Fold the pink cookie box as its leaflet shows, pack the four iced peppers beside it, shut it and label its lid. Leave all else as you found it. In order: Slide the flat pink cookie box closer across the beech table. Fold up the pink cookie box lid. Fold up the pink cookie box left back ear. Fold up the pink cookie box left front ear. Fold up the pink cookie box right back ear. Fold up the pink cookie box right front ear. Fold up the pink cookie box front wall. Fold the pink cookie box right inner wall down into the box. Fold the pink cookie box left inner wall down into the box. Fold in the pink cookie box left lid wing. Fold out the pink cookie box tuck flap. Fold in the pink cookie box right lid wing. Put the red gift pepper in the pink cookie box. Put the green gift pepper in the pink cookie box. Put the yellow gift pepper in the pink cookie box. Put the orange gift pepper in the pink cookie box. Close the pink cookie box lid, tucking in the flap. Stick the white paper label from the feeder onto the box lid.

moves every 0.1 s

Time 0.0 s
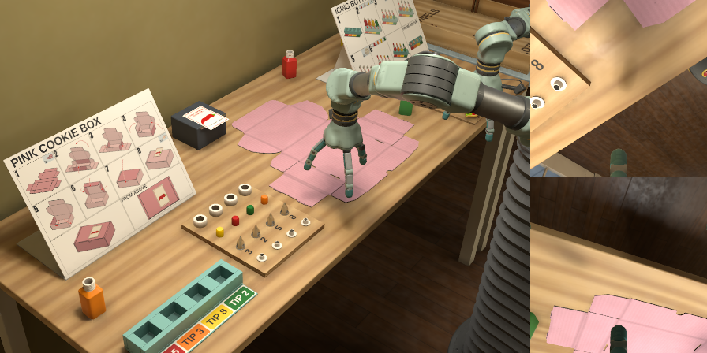C536 R642745658500600500423500436142t500418647i571541647m429541647e692693707 L544747599500600500576500564142t500582647i571459647m429459647e576655545

R502499500 L502498500
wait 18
L501498499
L501498498500499501500
L499496495500498501500
L498494493500496501500
L496492489501494501500
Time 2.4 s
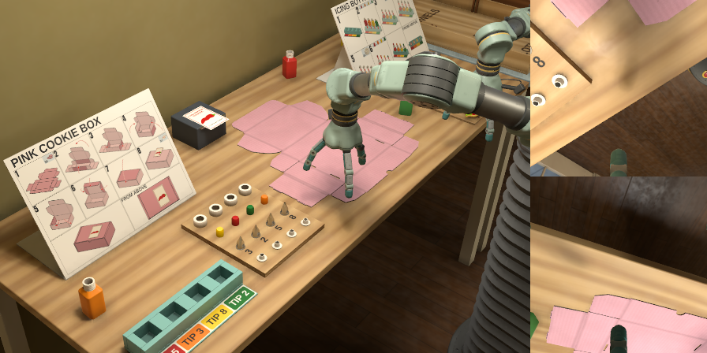C536 R642745658500600500423500436142t500418647i571541647m429541647e692693707 L543746598500600500575500566142t500582647i571459647m429459647e577654544

L495491486501492502500
L494490482501490502500
L493488480501489503500
L493487476501487502500
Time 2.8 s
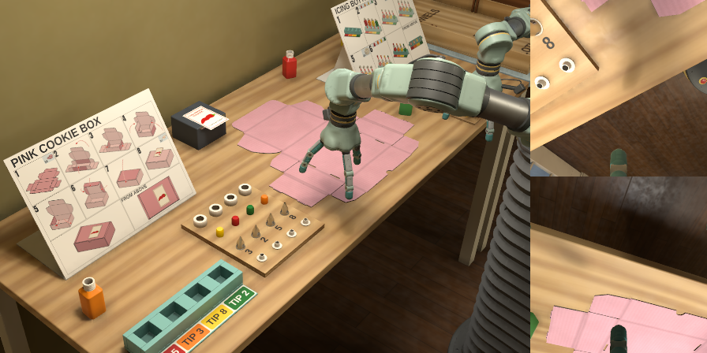C536 R642745658500600500423500436142t500418647i571541647m429541647e692693707 L541744593497600501568501573142t500582647i571459647m429459647e578654539

L493487474502485502500
L493487472502483502500
L494488470502482502500
L495489469503481502500
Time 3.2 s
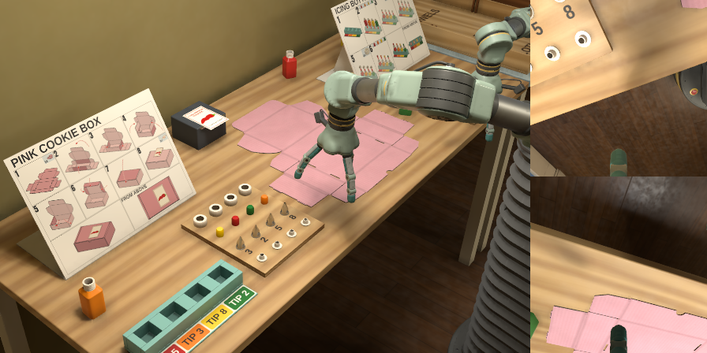C536 R642745658500600500423500436142t500418647i571541647m429541647e692693707 L538740584495600503553500585142t500582647i571459647m429459647e581654530

L496491468503480501500
L498493468504479501500
L500496469504478500500
L502499470505477499500
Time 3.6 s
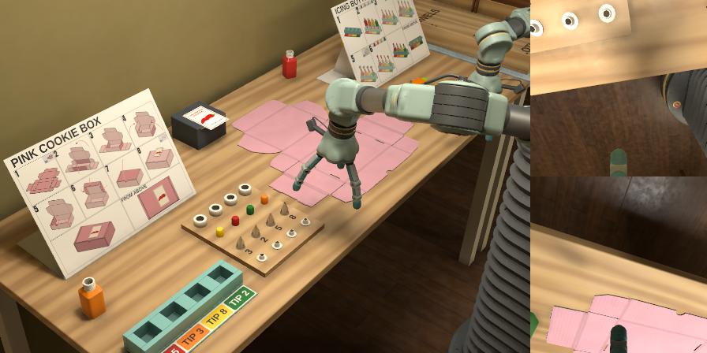C536 R642745658500600500423500436142t500418647i571541647m429541647e692693707 L536738574493600506532496595142t500582647i571459647m429459647e585655520

L503502473506477498500e509518471
L505505476506477497500e508523471
L507508480507478497500e506527473
L508511485507478496500e505528476
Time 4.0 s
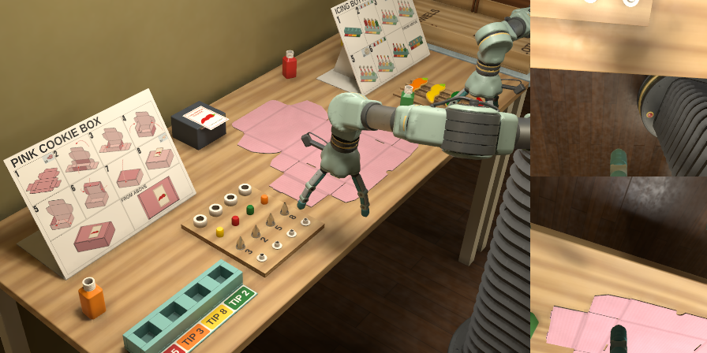C536 R642745658500600500423500436142t500418647i571541647m429541647e692693707 L537740566493599512505488599142t500582647i571459647m429459647e589662509

L510513490507479495500e504530479
R501499500 L511515496507479494500e502531483
L511516502507480494500e500535486
L512516509507481493500e497536491
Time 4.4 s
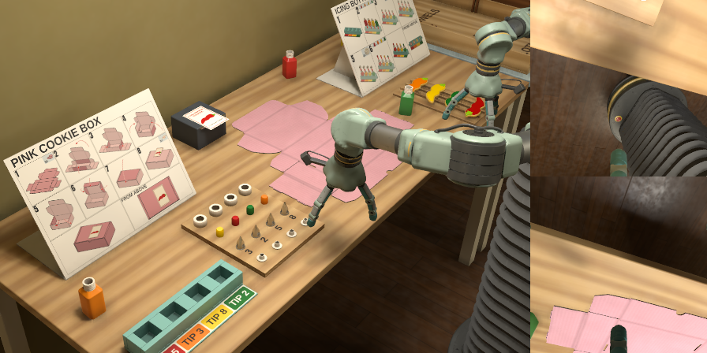C536 R642745658500600500423500436142t500418647i571541647m429541647e692693707 L540745564496598519480480596142t500582647i571459647m429459647e590671502

L512516515507483493500e495537495
L513515520506484492500e493538499
L513513525506486493500e492536502
L512510530506487493500e489533508
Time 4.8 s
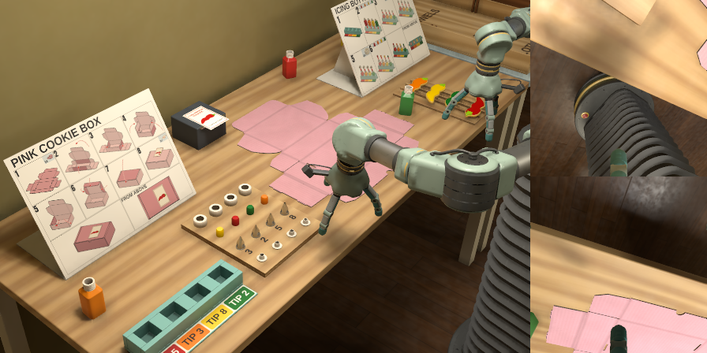C536 R642745658500600500423500436142t500418647i571541647m429541647e692693707 L544750570500597526460476589142t500582647i571459647m429459647e589682501

L512507533505488494500e487529512
L512505536504489494500e485527515
L511501538504490495500
L511498539503491495500
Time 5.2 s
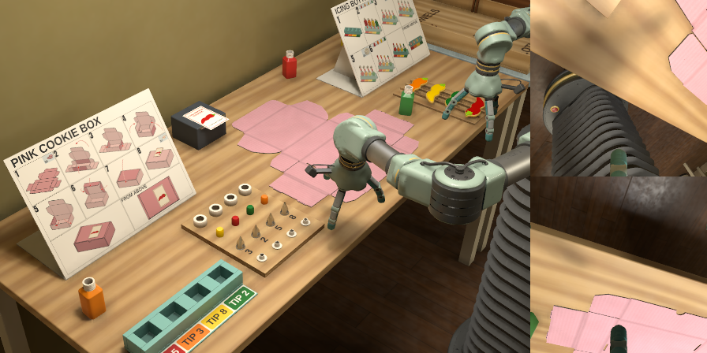C536 R642745658500600500423500436142t500418647i571541647m429541647e692693707 L547753582503595531447475581142t500582647i571459647m429459647e585691505

L510495539503492496500
L510492539502493497500
L509489538502493498500e484513525
L509486537501493499500e484500525
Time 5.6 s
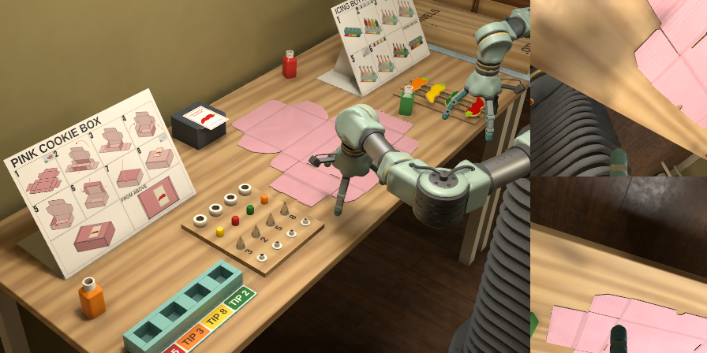C536 R642745658500600500423500436142t500418647i571541647m429541647e692693707 L550752593504594534440475576142t500582647i571459647m429459647e581698512

Re499500500 L508484535500494500500e485490525
L507482533500494501500e486489525
L507481531500495502500e487491524
L506481527500495502500
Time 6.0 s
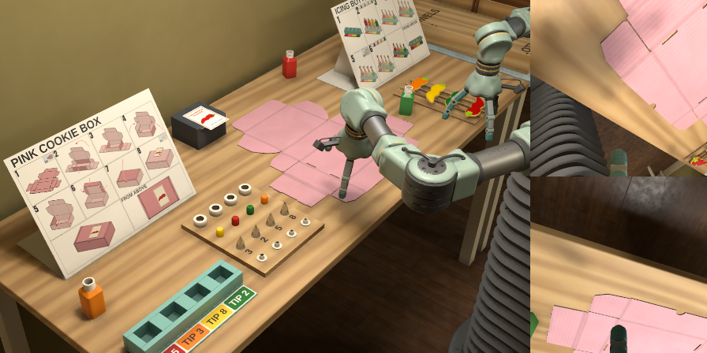C536 R642745658500600500423500436142t500418647i571541647m429541647e692692707 L552746606501594534434475571142t500582647i571459647m429459647e576695520

L505481524500495502500
Re499500501 L504481522500495503500e491489520
Re499500501 L504482519500495503500e493486519
L504482517499496503500e494485517
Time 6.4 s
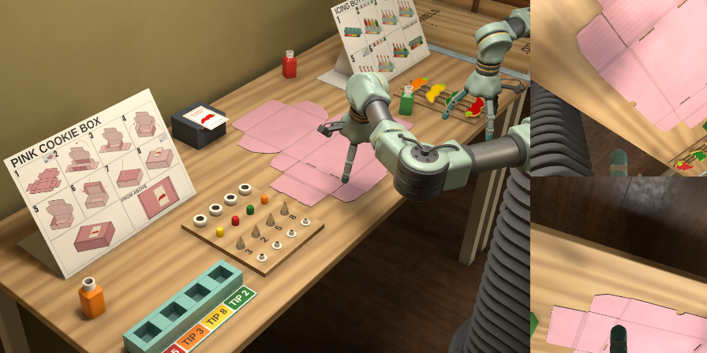C536 R642745658500600500423500436142t500418647i571541647m429541647e692692707 L553741614497594534431473567142t500582647i571459647m429459647e573692526

L504483514499496503500e495487515
L503485512499497503500e495491515
L503486510500497503500e497491510
L502489508500497502500e497491511
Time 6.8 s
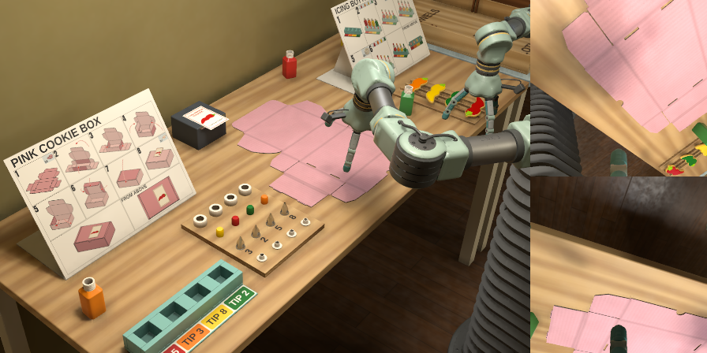C536 R642745658500600500423500436142t500418647i571541647m429541647e692693707 L553736618493594533429472565142t500582647i571459647m429459647e572688530

L502490506
L502493504500498501500
L502495502
hold
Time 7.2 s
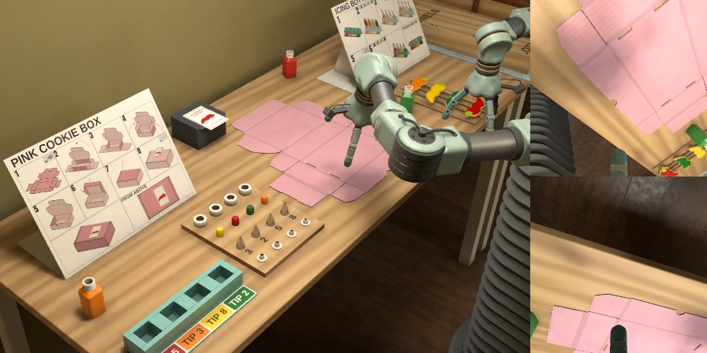C536 R642745658500600500423500436142t500418647i571541647m429541647e692693707 L553734620490594533428471563142t500582647i571459647m429459647e572686531

hold
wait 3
L502497500
L503497500
hold
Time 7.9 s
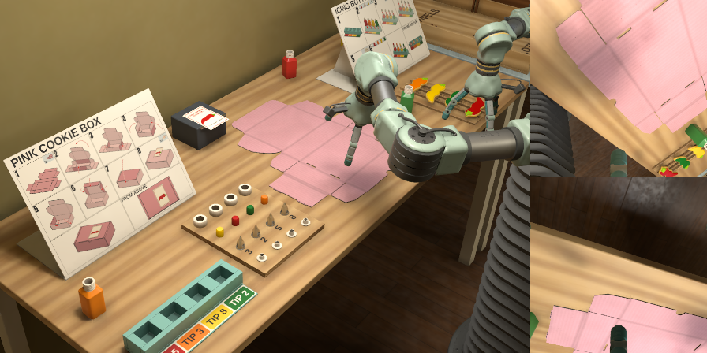C536 R642745658500600500423500436142t500418647i571541647m429541647e692693707 L554733620490594533428471563142t500582647i571459647m429459647e572686531

hold
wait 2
R502503500e500505500 L502503500e499505503
R502511500e500512500 L502510500e500511502
R502519499e500520500 L502518500e499520503
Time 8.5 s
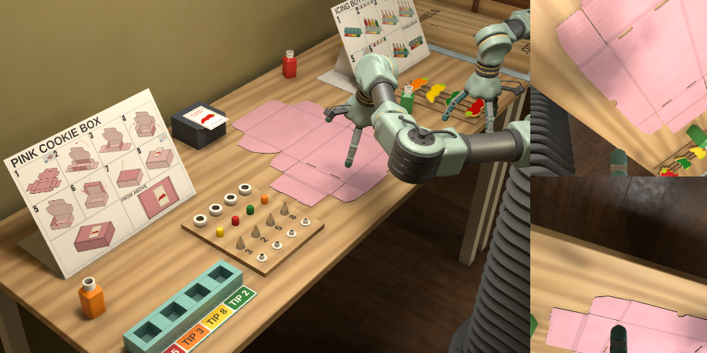C536 R642747658500600500423500436142t500418647i571541647m429541647e692694707 L554736620490594533428471563142t500582647i571459647m429459647e572687531

R501522499e499523500 L501520500e499524503
R501517500e499519499 L501516500e499520503
R501509500 L501509499
hold
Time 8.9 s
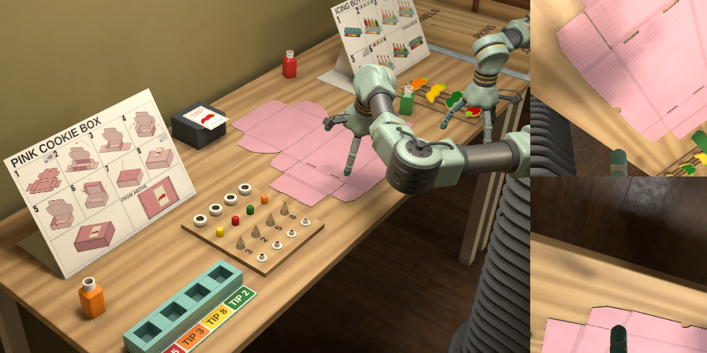C536 R642753658500600500423500436142t500418647i571541647m429541647e692700707 L554741620490594533428471563142t500582647i571459647m429459647e572694531

hold
hold
hold
hold
B501502500
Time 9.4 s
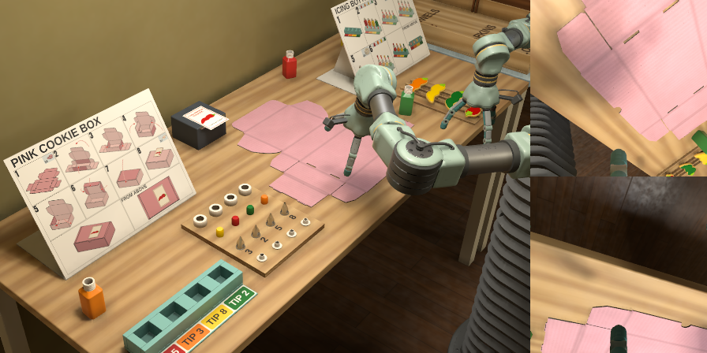C536 R642753658500600500423500436142t500418647i571541647m429541647e692700707 L554741620490594533428471563142t500582647i571459647m429459647e572694531

B505509502
B512521504
B519534506
B524545507
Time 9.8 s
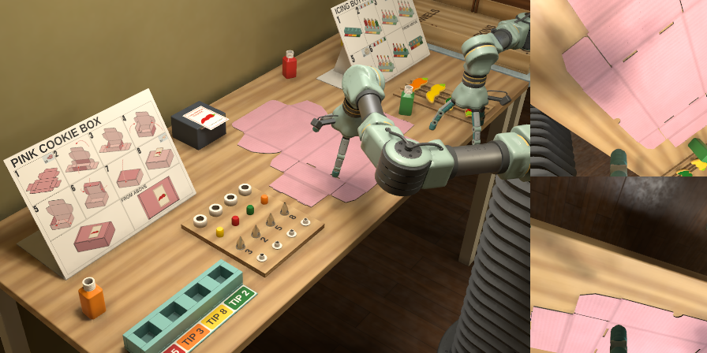C536 R634753656499600499424499435142t500418647i571541647m429541647e682701705 L546740617489594532427470562142t500582647i571459647m429459647e563694528

B527551509
B529552510
B527549509
B523543507
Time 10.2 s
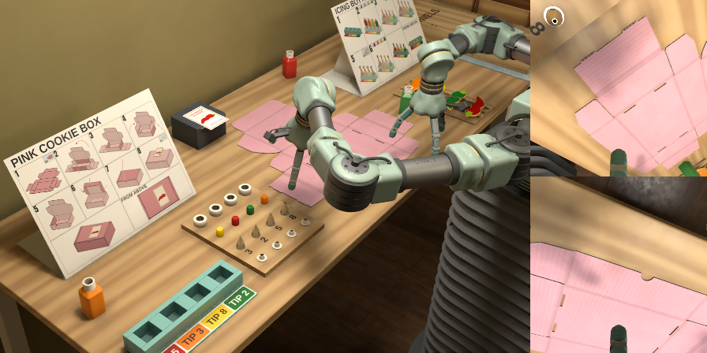C536 R602753647501600500426500433142t500418647i571541647m429541647e654700699 L516742605489594532425471560142t500582647i571459647m429459647e541694519

B518533506
B511520504
hold
hold
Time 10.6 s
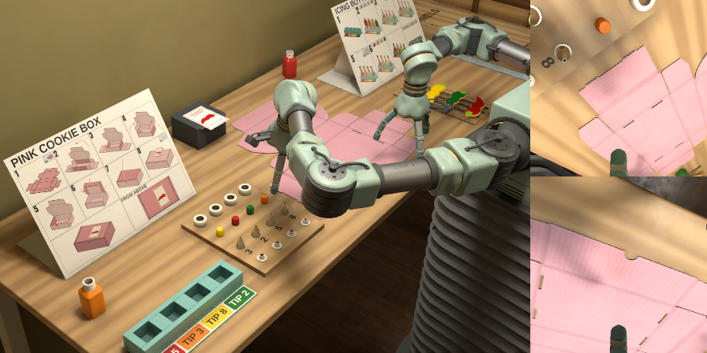C536 R594753645501600500427500432142t500418647i571541647m429541647e643700696 L508741602489594532425471559142t500582647i571459647m429459647e530694515

hold
hold
hold
L497502499500500500500
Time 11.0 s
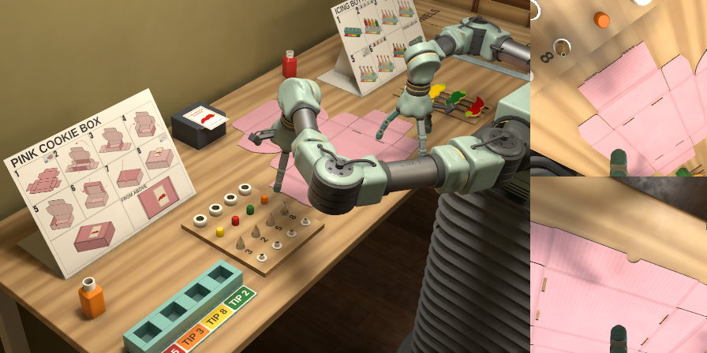C536 R595753645500600500427500432142t500418647i571541647m429541647e643700696 L509741602489594532425471559142t500582647i571459647m429459647e531694515

hold
hold
hold
hold
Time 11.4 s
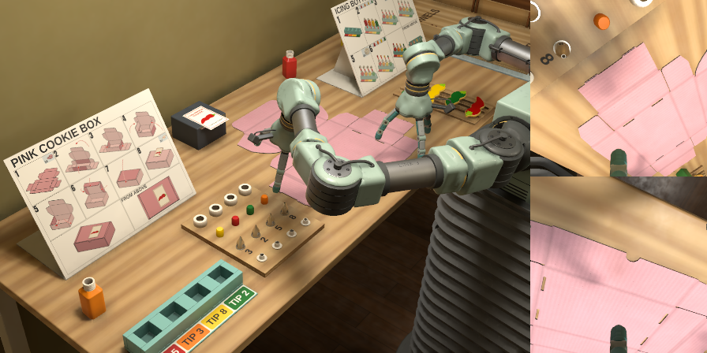C536 R595753645500600500427500432142t500418647i571541647m429541647e643700696 L509741603488594532425470559142t500582647i571459647m429459647e531694515

hold
hold
R493495519500503503500t500506500i495497500m505497500 L501499512t500494500i495503500m505503500
R485490538500506506500t500512500i490494500m510494500 L502498526t500488500i489506500m511506500
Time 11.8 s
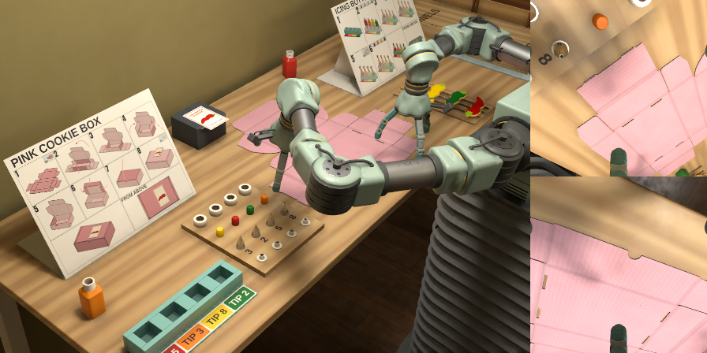C536 R594753646500600500426500432142t500419647i570540647m430540647e643700696 L509741603488594532425470559142t500581647i570460647m430460647e531694516

R479487555500509508500t500511500i490494500m510494500 L502499537t500488500i490506500m510506500
R477488560500510509500t500509499i491495499m509495499 L502500541t500491500i491505500m509505500
R476490561500510509500t500506500i491495500m509495500 L501502540t500494500i490506500m509505500
R475492560500510509500t500505500i490495500m510495500 L501503539t500495500i490506500m510506500
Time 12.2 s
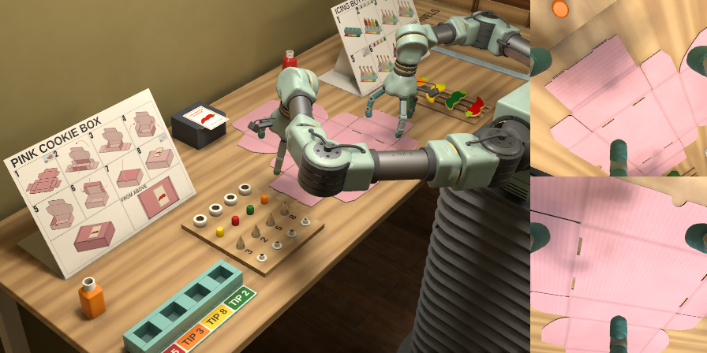C536 R586749664491600500420492441116t500433647i557533647m443533647e651699701 L509742616488594532425471559117t500567647i557467647m443467647e527693528

R475495559500510509500t500506500i490494500m510494500 L502505539t500495500i491506500m510506500
R475498559500510509500t500507500i490494500m510494500 L502507540t500494500i490506500m510506500
R476501560501510509500t500508500i490494500m510494500 L502510540t500493500i490506500m510506500
R476504561501510509500t500508500i491495500m509495500 L502513540t500492500i491505500m509505500
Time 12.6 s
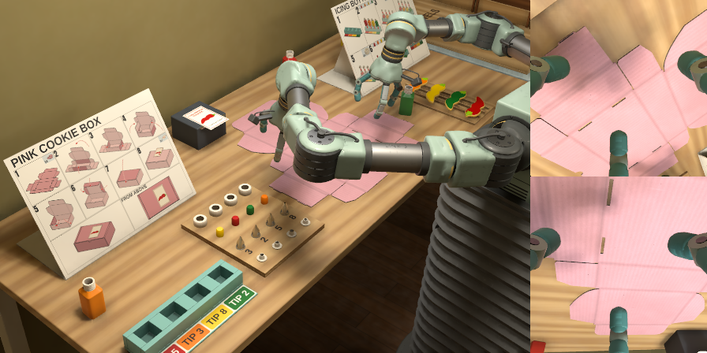C536 R576749687480598501414483451090t500442647i544525647m456525647e655700704 L509745631488594532425471559090t500559647i544475647m456475647e525694540

R476507560501510509500t500508500i496498500m504498500 L501515540t500491500i496502500m504502500
R476509559500510509500t500508500i497498500m503498500 L501516539t500491500i497502500m503502500
R476511558500510509500t500509500 L501518539t500491500m502501500
R478512555501509509500t500502500i493496499m507496499 L502518537t500499500i494503499m506504499
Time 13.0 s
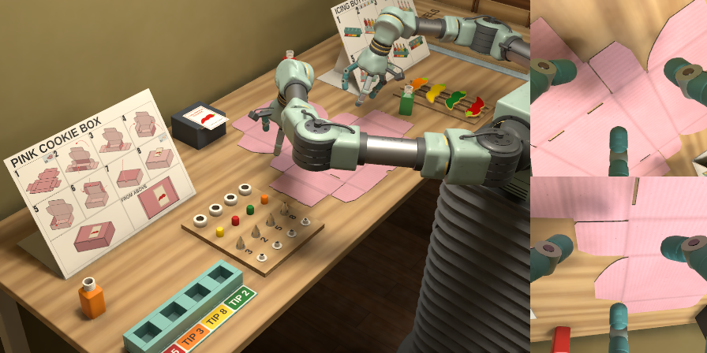C536 R567752707471596504411474461077t500452647i540523647m460523647e655704703 L509751644489594532425471559077t500548647i540477647m460477647e525696553

R485509539501506507500t500513498i479488495m521488495 L502513527t500488498i480511495m520512495
R493504521t500504499i496498499m504498499 Lt500496499i495502499m504502499
Rt500501500i506503501m494503501 Lt500498500i505497501m495497501
hold
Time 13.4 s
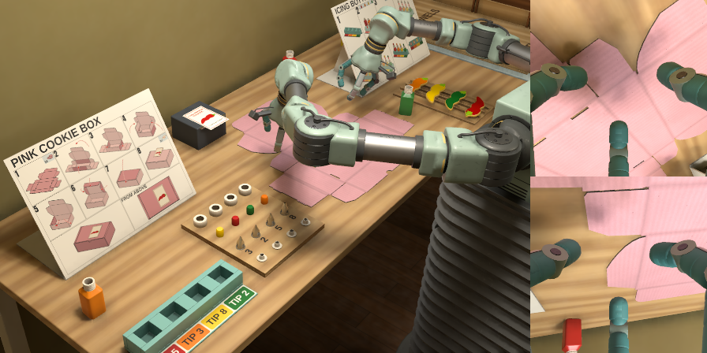C536 R564754715467594505411470465061t500458646i532518645m468518645e653707702 L509754650488594532425471559062t500543646i532481645m468482646e526698560

Ri507504501m493504501
hold
hold
hold
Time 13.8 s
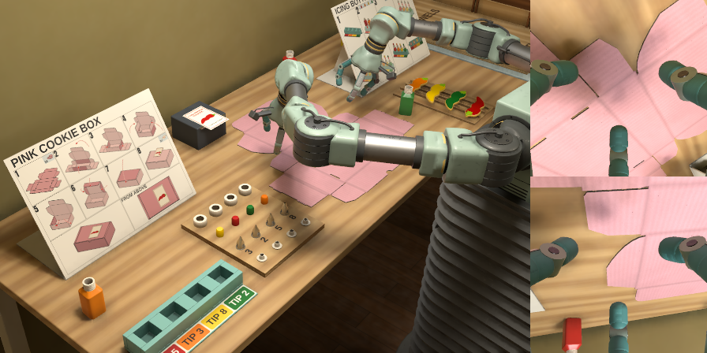C536 R563754715466594506411470465074t500455646i539522647m461522647e653707702 L509754649488594532425470559073t500545647i539478647m461478647e526698560

R502498499
hold
hold
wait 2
R501514502 L502514501
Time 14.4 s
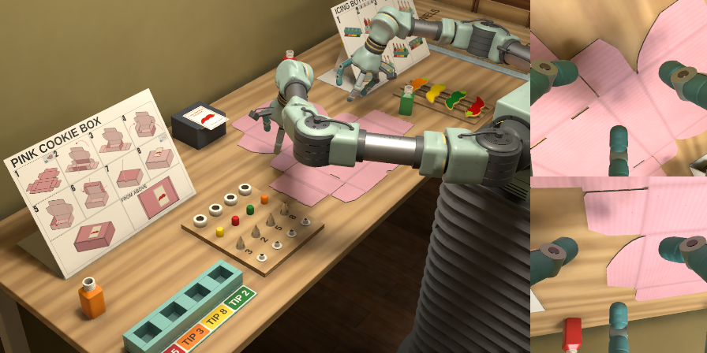C536 R564754714466594506411470465074t500455646i539522647m461522647e654707702 L509754649488594532425470559073t500545647i539477647m461478647e526698560

R501529504 L502529503
R501540504 L502540505
R501540504 L502540505
R502533501 L503533503
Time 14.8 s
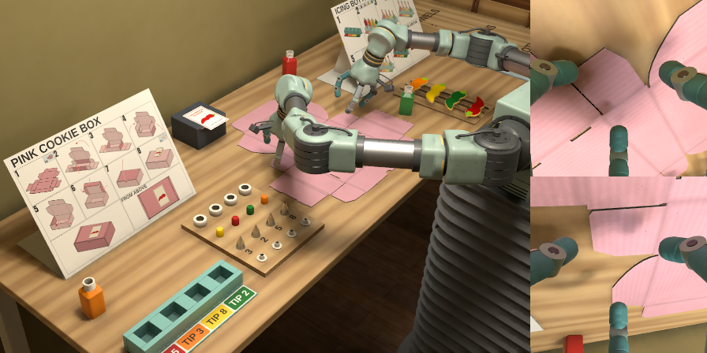C536 R563766716466594506411470465074t500455646i539522647m461522647e653713702 L509766651488594532425471559073t500545647i539477647m461478647e526705562

R502525499 L504525501
R502514498 L504514500
hold
hold
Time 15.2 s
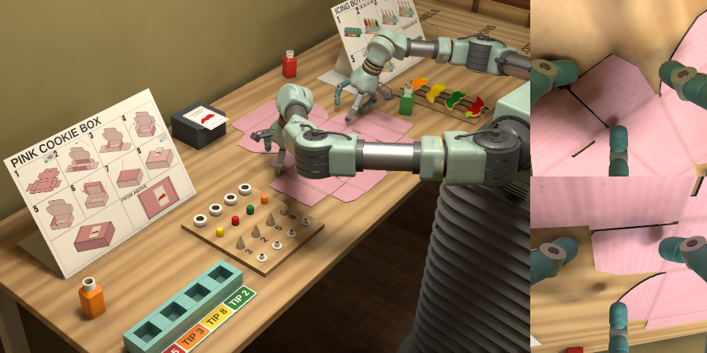C536 R564771716466594506411470465074t500455646i539522647m461522647e654717701 L510771651488594532425470559073t500545647i539478647m461478647e526708562

hold
hold
R504499492 L509500498
R507499485 L516500496
R514499479 L523499490i500498500
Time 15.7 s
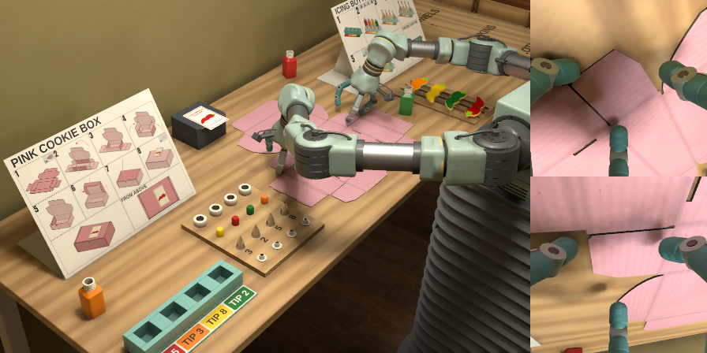C536 R564771714466594506411470465074t500455646i539522647m461522647e655718701 L511772651488594532425470559073t500545647i539480646m461478647e526708562

R521499477 L527499484
R526499478 L528499480i500496500
R527499477 L528499478
R527499478 L528499478i501496501e498497482
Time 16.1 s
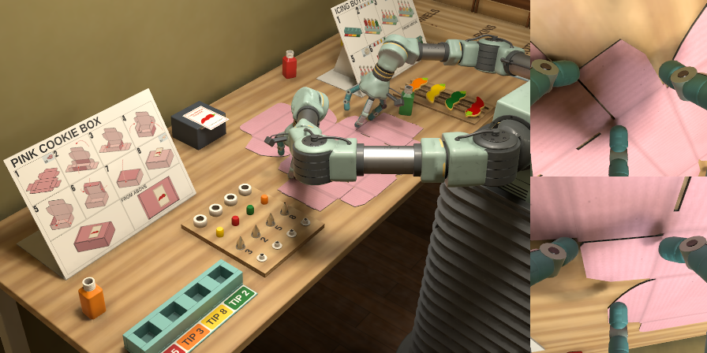C536 R570771708466594506411470465073t500455646i539522647m461522647e662719704 L519772646488594532425470559073t500545647i538478646m461478647e525708556

R527499478 L527499478
R527499478 L528499478
R527499478 L527499478
R527499477 L527499478i502497500
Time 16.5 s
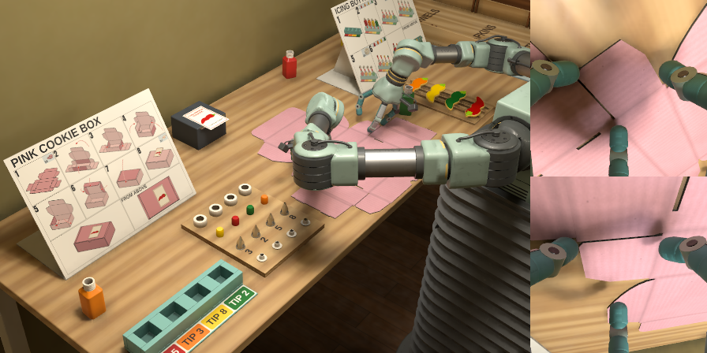C536 R580771699466594506411470465073t500455646i539522647m461522647e670720707 L528771638488594532425470559073t500545647i538478647m461478647e525707550

R527499478 L527500478i502497500
R527499477 L527500478
R527499478 L527500478
R526499478 L527499478
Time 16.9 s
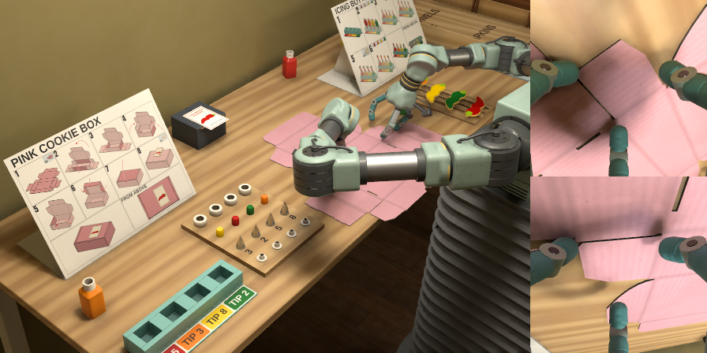C536 R589771692466594506411470465073t500455646i539522647m461522647e676721708 L537771631488594532425470559073t500545647i538478646m461478647e525708545

R526499478 L527499477i502497501
R526499477 L527499477
R525497479 L525498479
R516488490 L513489486i502497500
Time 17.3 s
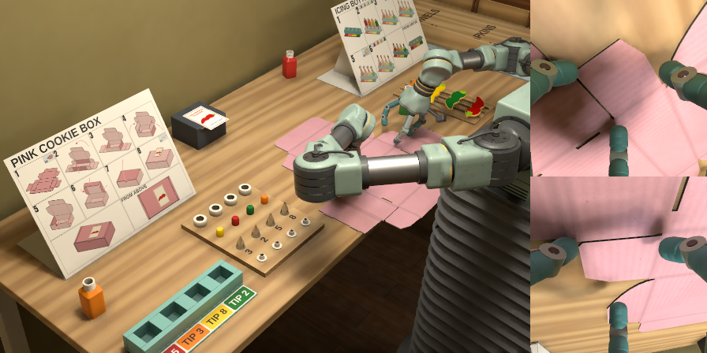C536 R597771685466594506411470465073t500455646i539522647m461522647e681722709 L546771624488594532425470559074t500545647i539477647m461478647e525708541

R506478501500498499500t500504497i496498496m504498496 L500480495500499499500t500496496i497501496m504502496
R500476501505490496500t500509492i490494487m510494487 L493476507500495497500t500491492i490506488m511506487
R499479494510480493500t500512488i489494487m511494487 L494479514499490494500t500488488i490507489m511506487
R499486485514472490500t500510491i495497495m505497495e473467500 L497485519498485491500t500490491i495504496m504502496
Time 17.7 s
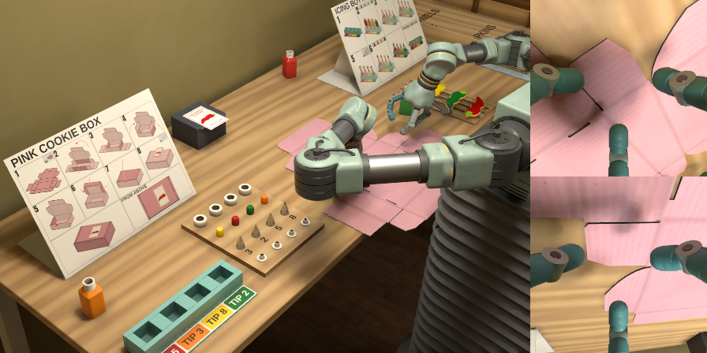C536 R599766685468594507413473459058t500462641i531518639m469518639e680716710 L545766623489594532423472557059t500538641i533480640m469482639e525705541

R500488481516468488500t500509497i493496499m507496499 L500489521498483490500t500492497i492505498m506504499
R501491478517466487500t500496503i498499498m502499498 L500491522498482489500t500504503i498502496m501501498
R502492478517465487500t500497500 L501492523498482489500t500503500i498501495
R502492478517465487500t500499496 L500492523498482489500t500501496i500500497m500500497
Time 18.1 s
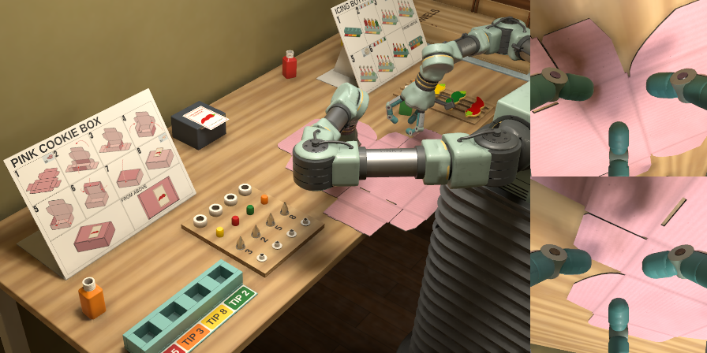C536 R599762678478596515436497423045t500466637i525515634m475514634e669705709 L545762631495596527409484539046t500534637i526485634m474485634e525705549

R502492478517465487500t500503495 L500492522498482489500t500496495i499501498m501500498
R502492478517465487500t500503497 L500492522498482489500t500492498i488507494m511506494
R502492478517465488500 L501492522498481490500t500501502i500500499m499500500
R502492478517465488500 L500492522498481490500t500500499i498501499m501501499e503500525
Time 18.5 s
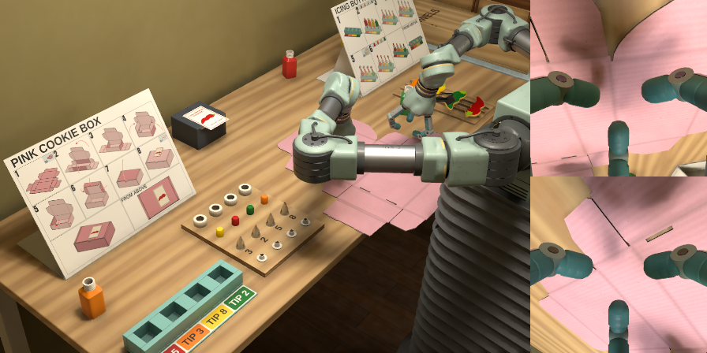C536 R599760671483595527473521406044t500470632i526515633m474515633e658694704 L544760639502597525402497519034t500528634i520488630m479488630e525706556

R502492478517465488500 L501493522498482490500t500502499i506497503m494497503e503500523
R502494478517466487500 L500493522498482489500m497498501
R502496478518466487500 L500495522498482489500
R503498478518466487500 L500497522498482489500
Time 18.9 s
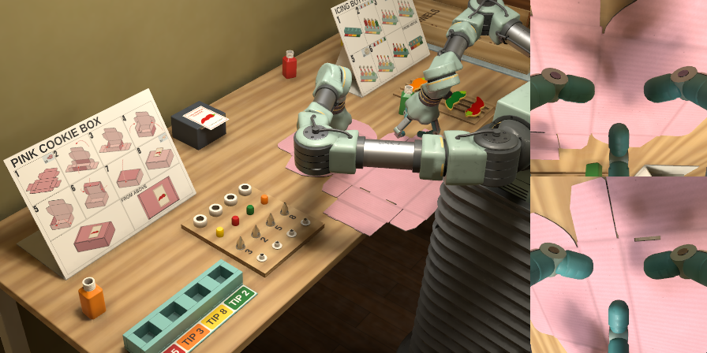C536 R599758665484591537510539408044t500470632i526515633m474515633e646684697 L544759645508597523400508501043t500530633i525486632m475486632e526706563

R503500478517465487500 L500500522498482490500
R503501478517465487500 L501501522498482490500
R503502479517465488500 L501501523498481490500
R503502479517465488500 L501502522498481490500
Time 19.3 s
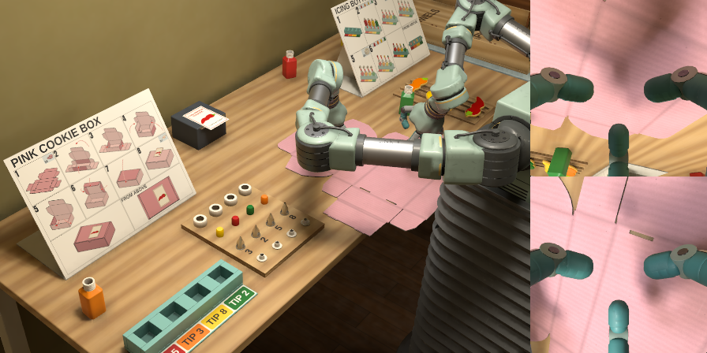C536 R600758657479584549554552434044t500470632i526515633m474515633e635676686 L544759654516596523405521477044t500530633i526485633m474485632e528708570

R503502479517465488500 L501502522498482489500
R503502478517466487500 L500502522498482489500
R503502478517466487500e474482456 L500502522499482489500
R504502479517466487500e477483456 L501502522499481490500
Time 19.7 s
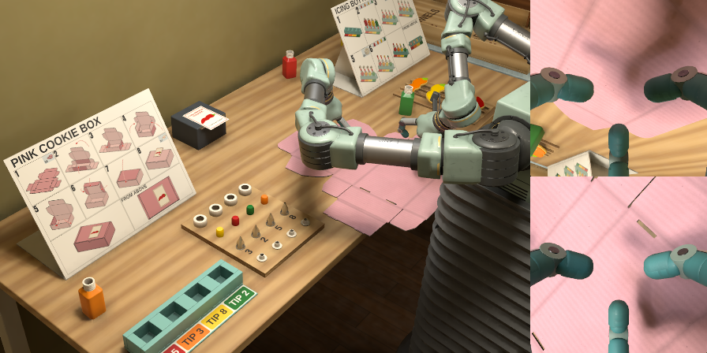C536 R600759651470578554579553467044t500470632i526515633m474515633e625670672 L544760660522594525414531459044t500530633i526485633m474485632e530711576

R504501479517465487500 L501502522498481490500
R504501480517465488500 L501501522498482490500
R504502481516467488500 L500502521498483490500
R503501487511477492500 L501501515499488493500
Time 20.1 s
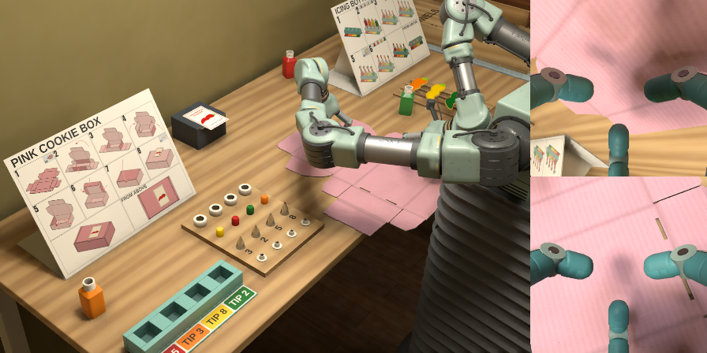C536 R600760643458572555590540517044t500470632i526515633m474515633e619665657 L544761669529591529431540440044t500530633i526485633m474485632e533714582

R502500492506487495500
hold
L501498500500499500500
hold
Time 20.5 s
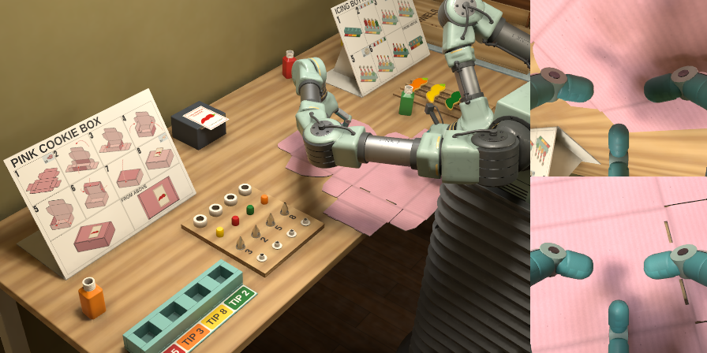C536 R600760641455571554589535529044t500470632i526515633m474515633e617664652 L544761671530591530436542436044t500530633i526485633m474485632e533715583

hold
R501499500 B496499500
B485497500
B470493500
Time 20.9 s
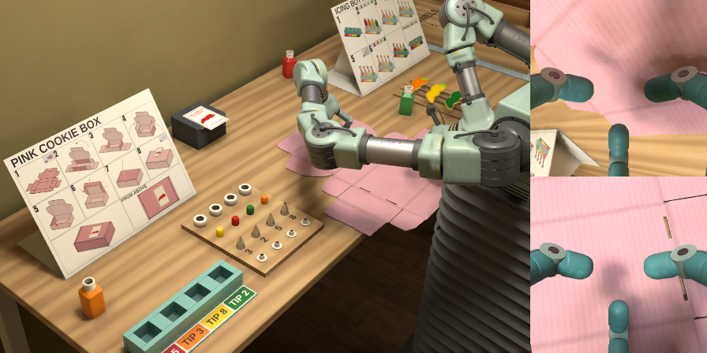C536 R602761640455572554589535529044t500470632i526515633m474515633e619664651 L546762669530591529436542436044t500530633i526485633m474485632e535715582

L506495497 B456490500
B448488501
B447488501
B453489500
